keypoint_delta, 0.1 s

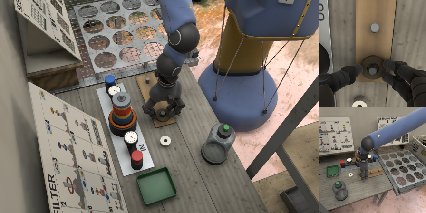R 75 947 623, 0 100 0, 94 0 33, 41, tips 0 -33 176, 15 31 178, -15 31 177. Base. Camera 981, 6 82 56, 100 -7 0

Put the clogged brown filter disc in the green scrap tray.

R500500500507499503491499497t500504499i500496500m500496499 B500500500
